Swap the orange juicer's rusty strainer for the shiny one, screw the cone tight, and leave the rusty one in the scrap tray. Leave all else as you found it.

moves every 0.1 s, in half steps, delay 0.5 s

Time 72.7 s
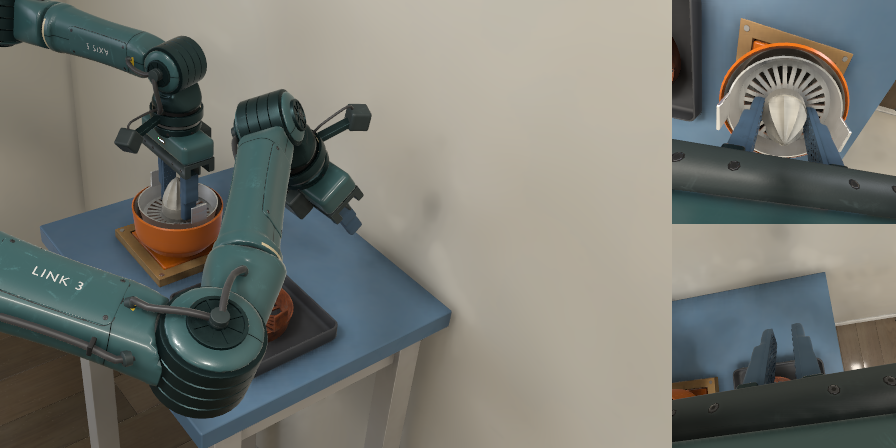C535 R516647468547580538564499423018e483617374 L459667496500600500443500582041e391614530

L496500502500612500500
L496500502500610500500
L498500503500610500500
L497500505500612500500
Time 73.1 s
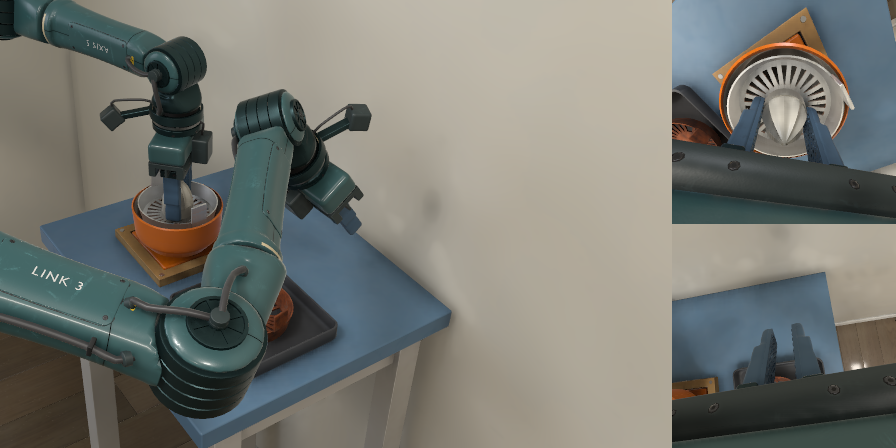C535 R516647468547580538564499423018e483617374 L459667496501600501522499598041e391611530

L497500505500612500500
L498500503500610500500
L499500504500610500500
L499502504500612500500
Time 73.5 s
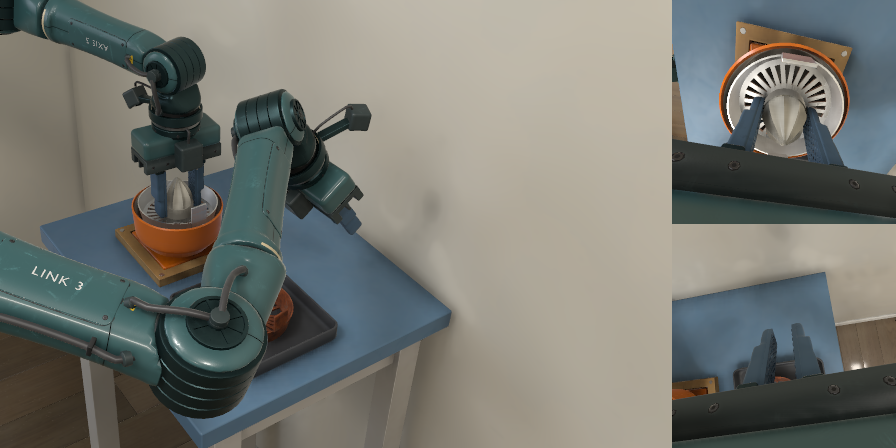C535 R516647468547580538564499423018e483617374 L459667496501600501586499551041e391609531

L499502504500612500500
L499502504500610500500
L500502503500610500500
L500502503500610500500
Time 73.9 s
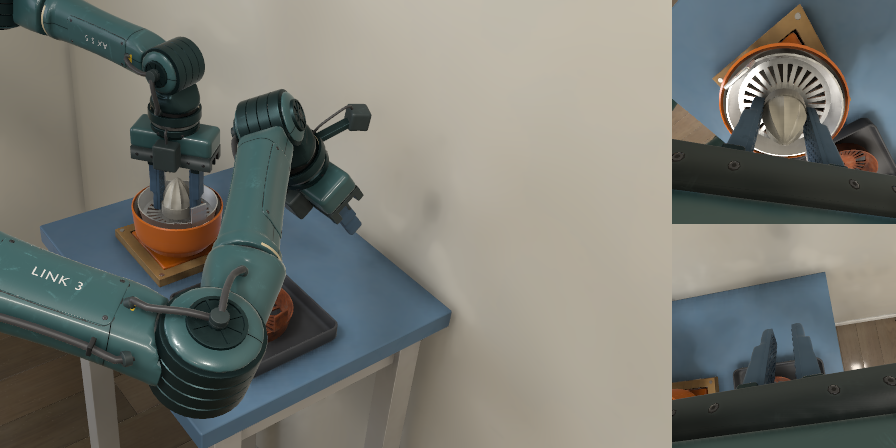C535 R516647468547580538564499423018e483617374 L458667496501600500596499471041e391608531

L500502503500608500500
L500500503500574500500
L500500503500532500500
hold
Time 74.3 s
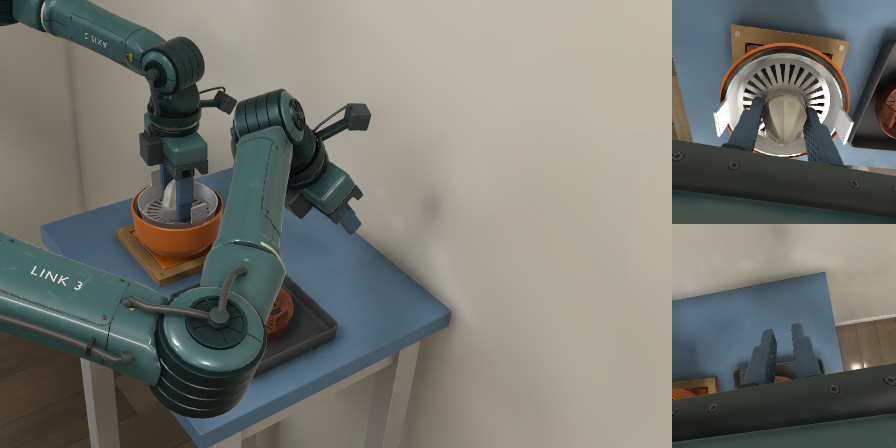C535 R516647468547580538564499423018e483617374 L458667496501600500544500410041e391606531

hold
L502500501500498500512
hold
L500500500
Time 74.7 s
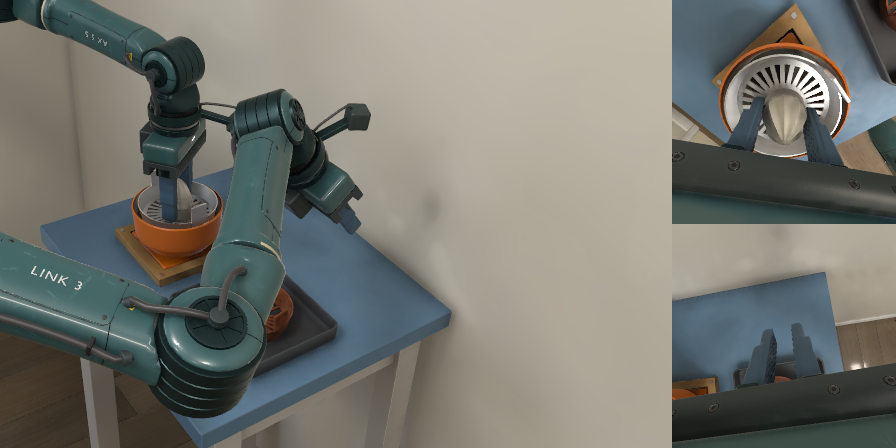C535 R516647468547580538564499423018e483617374 L458667496501600500474500403041e392605531

hold
L498500499500498500500
L500500500500464500500
L500500500500420500500
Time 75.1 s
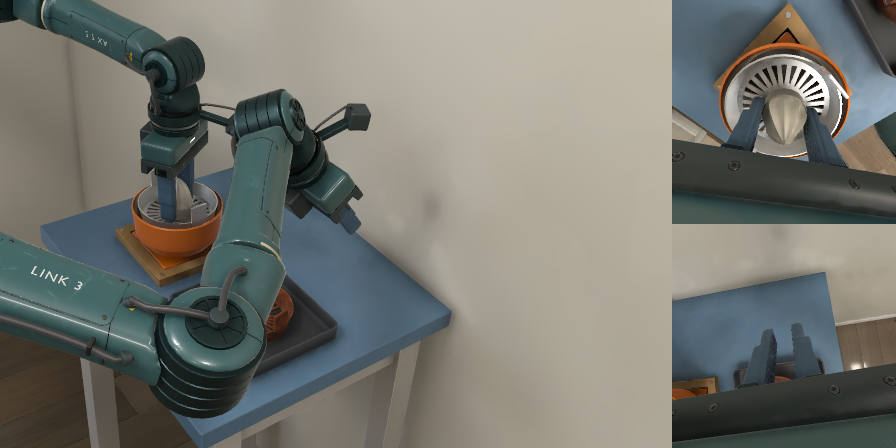C535 R516647468547580538564499423018e483617374 L458667496501600500471501404047e392605531

L500500500500394500500
L500500500500388500500
L500500500500388500500
L500500500500388500500
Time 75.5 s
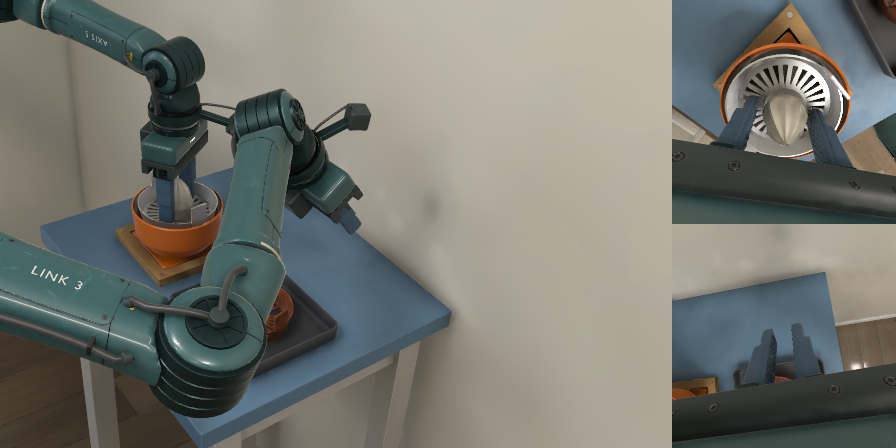C535 R516647468547580538564499423018e483617374 L458667496501600500481500402053e391606531

L500500500500390500500
L500500500500390500500
L500500500500388500500
L500500500500390500500
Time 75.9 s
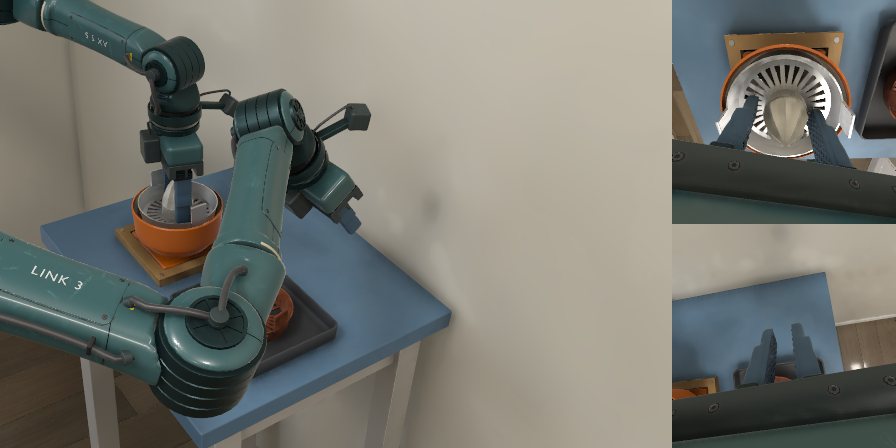C535 R516647468547580538564499423018e483617374 L458667496501600500558500418053e391607531

L500500500500390500500
L500500500500388500500
L500500500500388500500
L501500498500390500500
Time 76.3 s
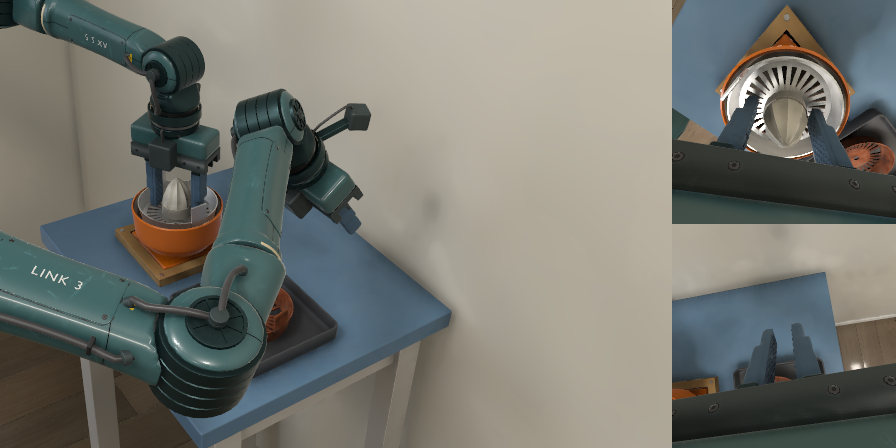C535 R516647468547580538564499423018e483617374 L458667496501600500597499477053e391608531

L500500500500390500500
L500500500500390500500
L500500500500390500500
L501500498500388500500
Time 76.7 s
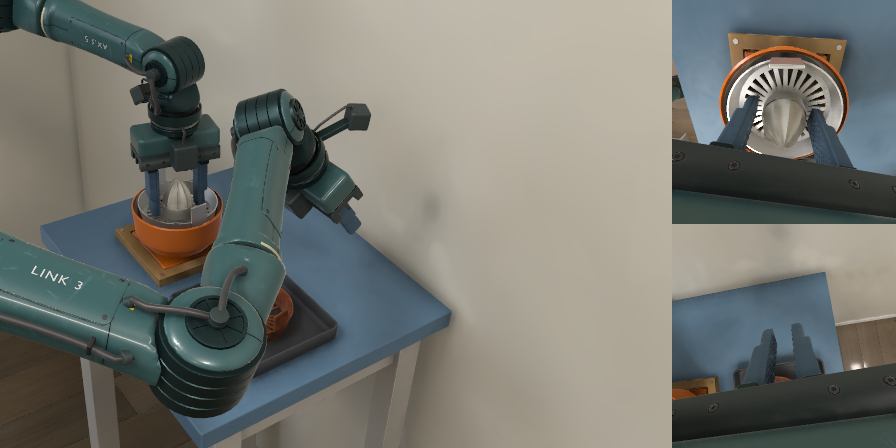C535 R516647468547580538564499423018e483617374 L458667496501600500583499556053e391609531

L500500500500388500500
L500500500500388500500e497518498
L500500500500390500500
L500502500499390502500
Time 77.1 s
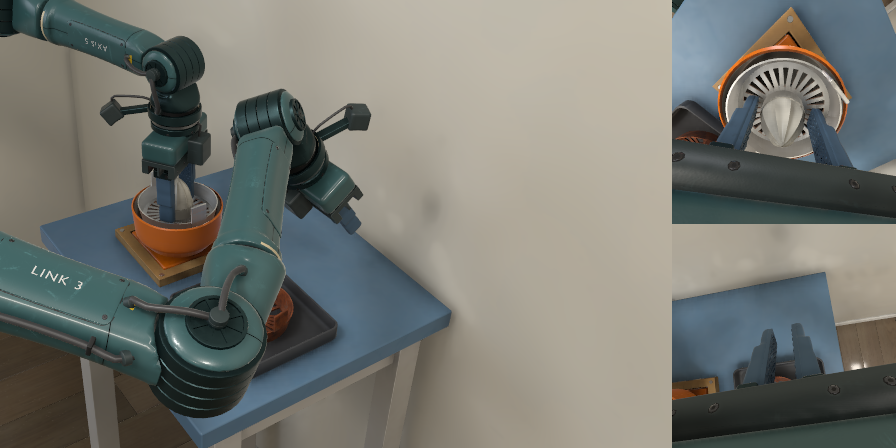C535 R516647468547580538564499423018e483617374 L458667497501600500516500599053e391611531

L500500500500388500500
L500500500500388500500
L500500500500390500500
L500500500499388502500
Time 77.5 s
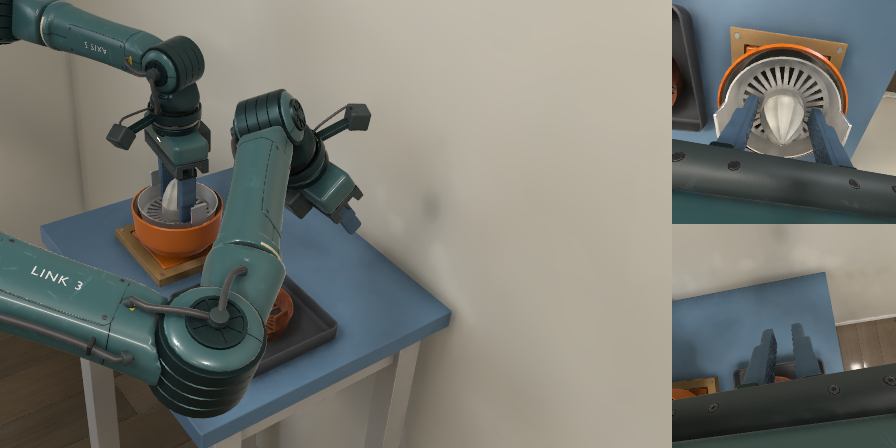C535 R516647468547580538564499423018e483617374 L458667496501600500438500579053e390613530

L500500500499388502500
L500500500502392501500
L500500500502426501500
L500500500500470500500
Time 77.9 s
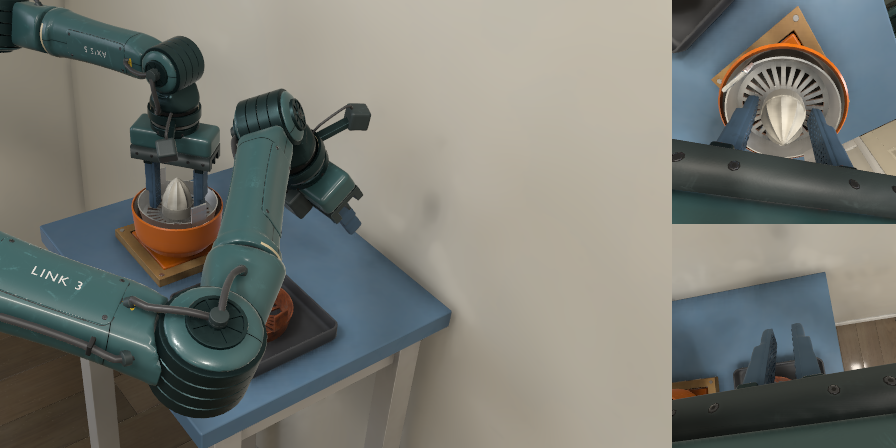C535 R516647468547580538564499423018e483617374 L458667496501600500400501509053e390616530

hold
L500500500500500500460
L500500500500500500460
L500500500500500500460
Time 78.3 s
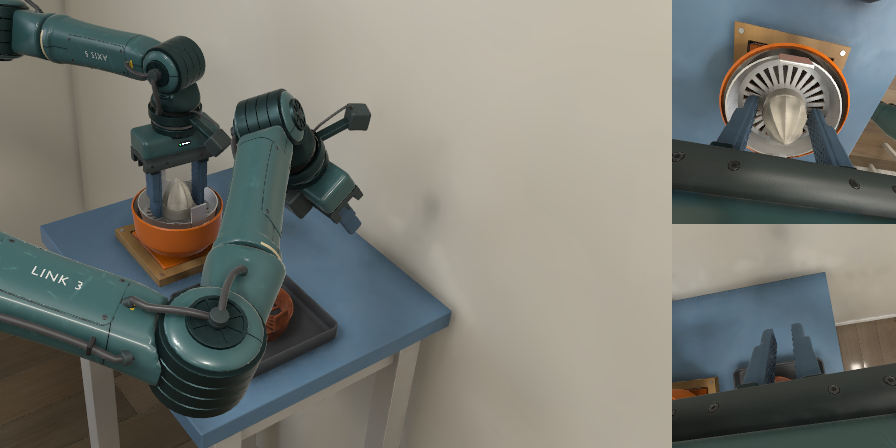C535 R516647468547580538564499423018e483617374 L458667496500600500424500435053e390619529

L500500500500500500490
L500500500500504500490
L500500500500538500490
L500500500500580500500
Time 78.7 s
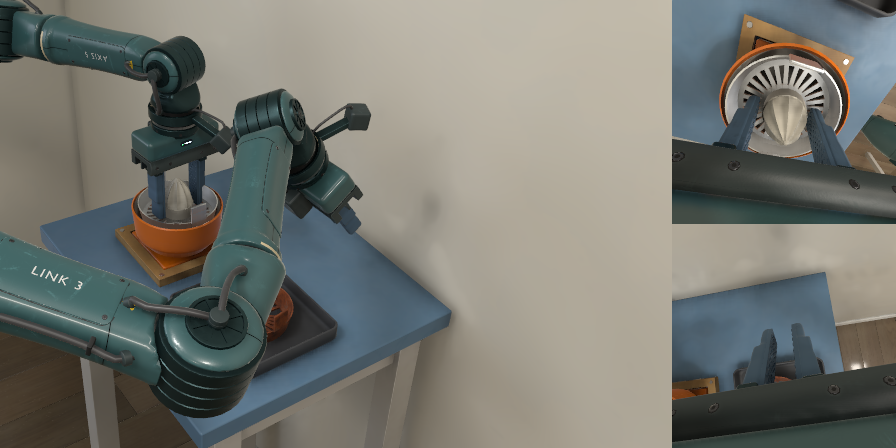C535 R516647468547580538564499423018e483617374 L458667496500600500428500431044e390620528

L500500500500604500500
L500500500500610500500
L500500500500612500500
L500500500498612499500
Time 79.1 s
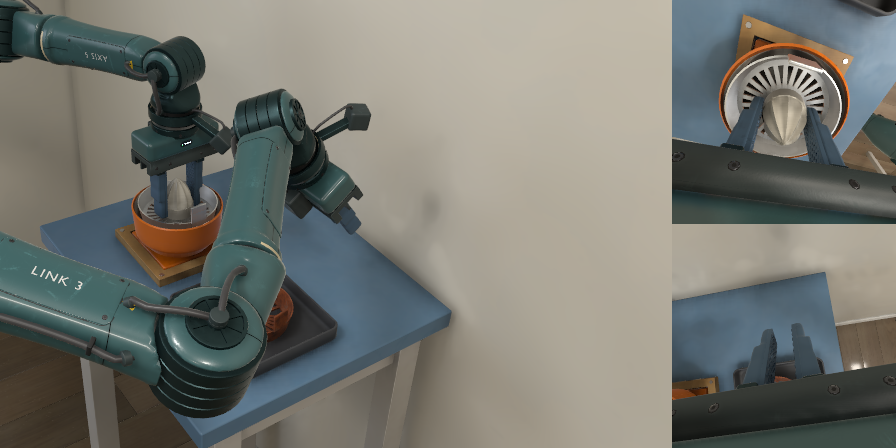C535 R516647468547580538564499423018e483617374 L458667496500600500425500434043e390620528

L498500499498612499500
L498500499500612500500
L497500500500610500500
L497500500498610499500
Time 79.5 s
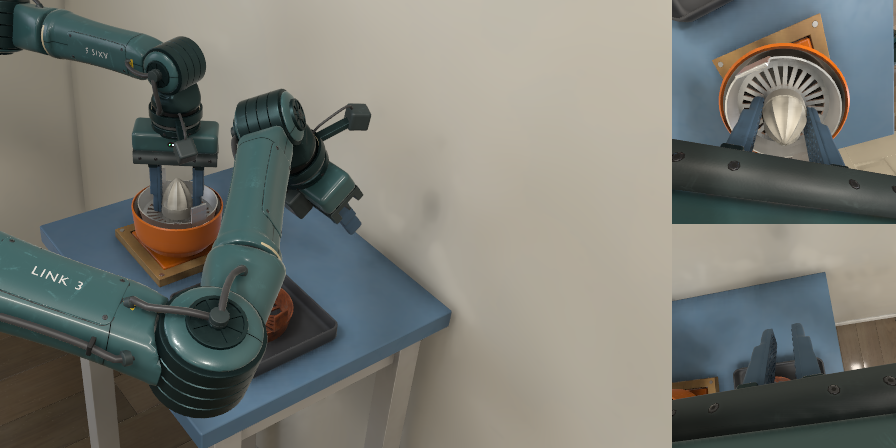C535 R516647468547580538564499423018e483617374 L458667496500600500400500503043e391617529

L497500500498610499500
L497500500500612500500
L497500500500612500500
L497500500500610500500
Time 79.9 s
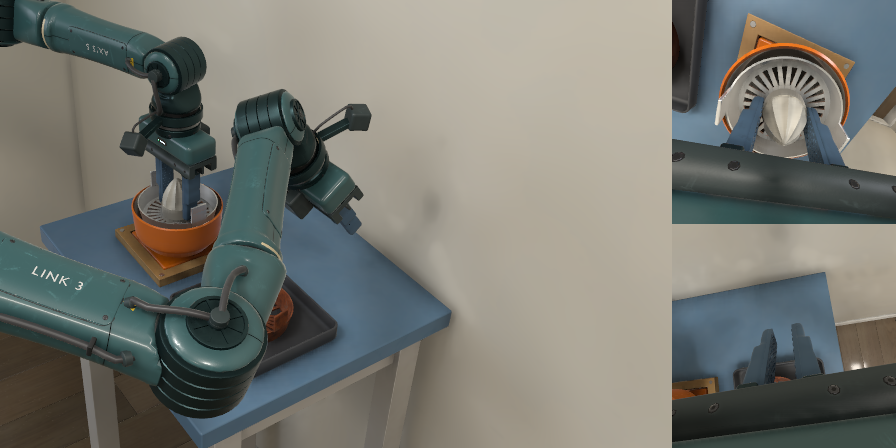C535 R516647468547580538564499423018e483617374 L459667496500600501435500576043e391614530

L496500502500610500500
L498500503499612502500
L498500503499612502500
L498500503500612500500
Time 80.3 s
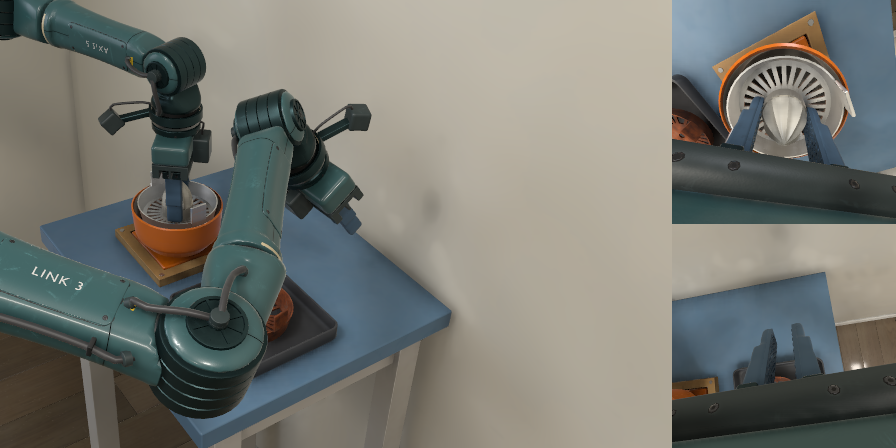C535 R516647468547580538564499423018e483617374 L459667496501600501511499599043e391612530

L498500503500610500500
L498500503500610500500
L499502504500610500500
L499502504500612500500
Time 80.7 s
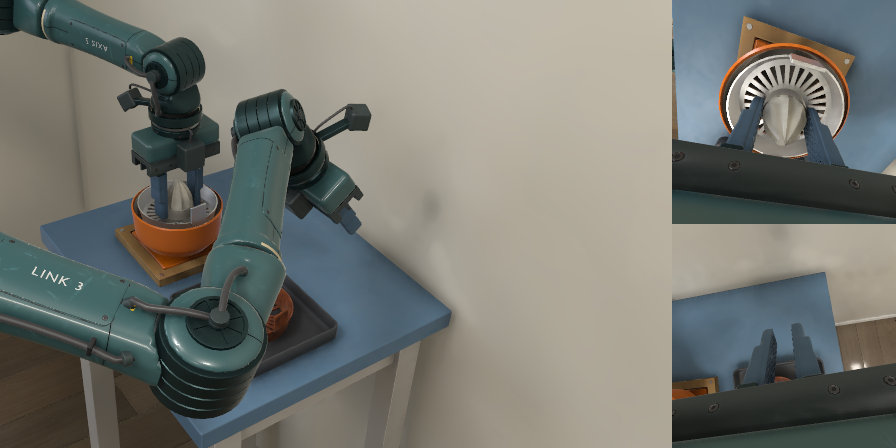C535 R516647468547580538564499423018e483617374 L458667496501600501580499559043e391610531

L499502504500612500500
L499502504500610500500
L500502503500610500500
L500502503500612500500
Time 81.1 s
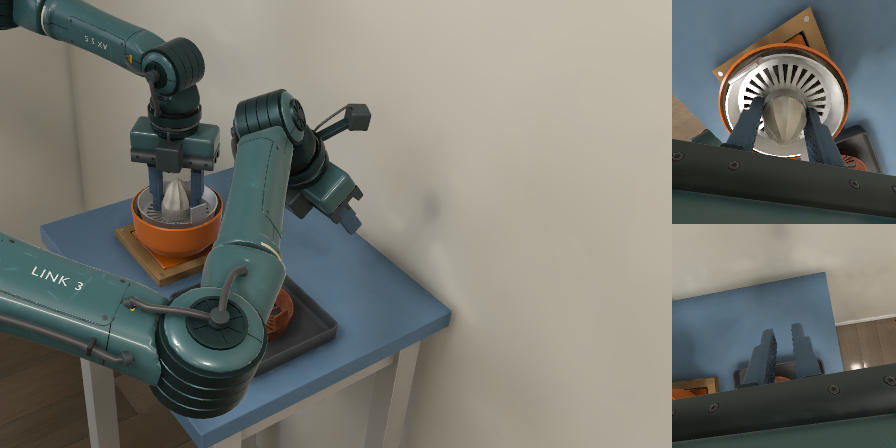C535 R516647468547580538564499423018e483617374 L458667496501600500598499482043e391608531

L500502503500610500500
L500502503500608500500
L500502503500574500500
L502500501500530500500
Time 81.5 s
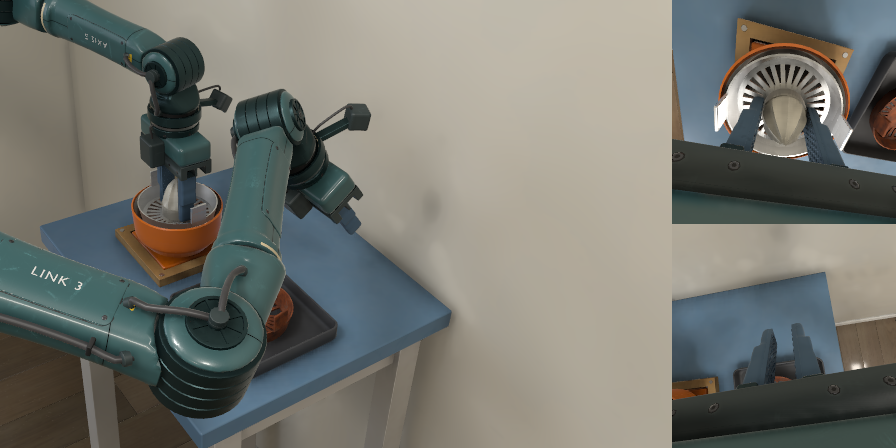C535 R516647468547580538564499423018e483617374 L458667496501600500554500416043e391607531

L502500501500506500500
hold
L502500501500500500511
hold
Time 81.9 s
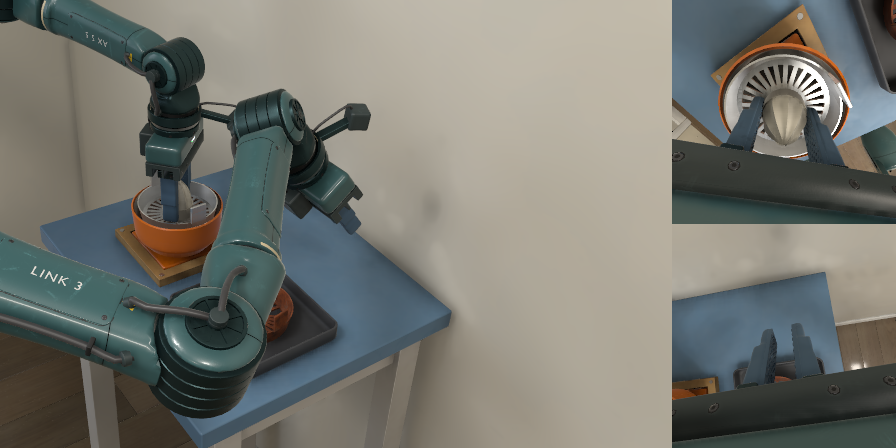C535 R516647468547580538564499423018e483617374 L458667496501600500478500402043e392606531

L500500500
hold
L498500499500496500500
L500500500500462500500
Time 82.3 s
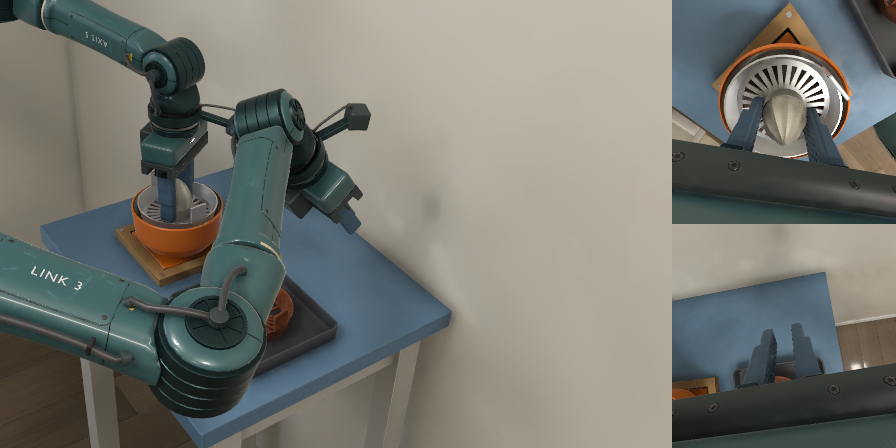C535 R516647468547580538564499423018e483617374 L458667496500600500472500404043e392605531

L500500500500420500500
L500500500500396500500
L500500500500390500500
L500500500500390500500
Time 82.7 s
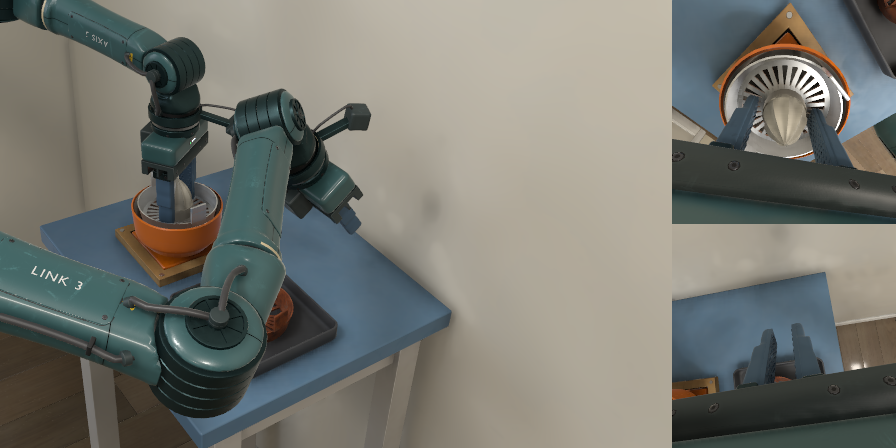C535 R516647468547580538564499423018e483617374 L458667496501600500472500404054e392605531

L500502500500388500500
L500502500500388500500
L500500500500388500500
L500498500500390500500
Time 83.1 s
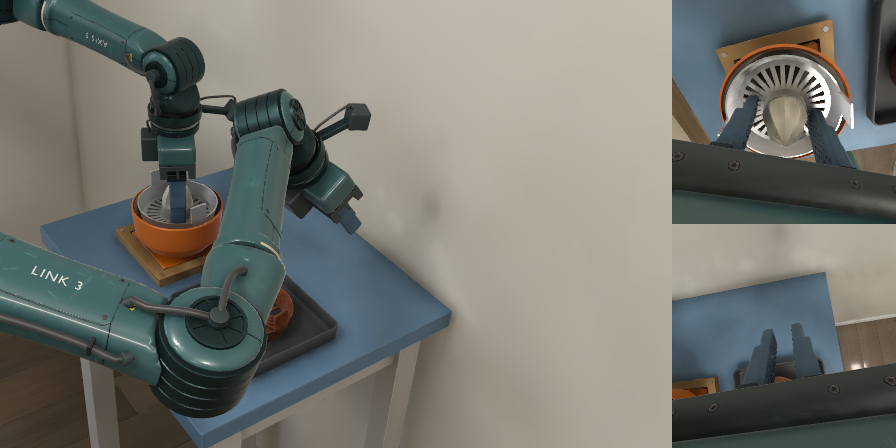C535 R516647468547580538564499423018e483617374 L458667496501600500530500405054e391606531

L500500500500390500500
L500500500500388500500
L500500500500388500500
L500500500500390500500
